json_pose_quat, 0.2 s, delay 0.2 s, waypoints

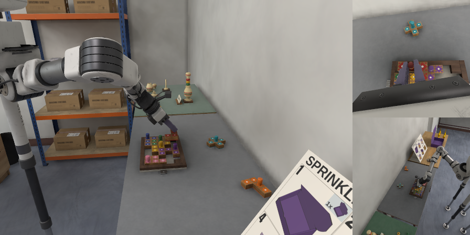R 729 119 96, 64 9 -76, 14 -99 1, 15. Base. Camera 593 -801 507, 15 92 -36, 99 -16 -1
{"arm": {"position": [0.729, 0.119, 0.096], "rotation": [0.021, -0.937, -0.068, -0.343], "gripper": 0.015}, "base": [0.000, 0.000, 0.000]}

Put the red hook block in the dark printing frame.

{"arm": {"position": [0.728, 0.120, 0.071], "rotation": [0.021, -0.937, -0.060, -0.342], "gripper": 0.000}, "base": [-0.001, 0.000, 0.000]}
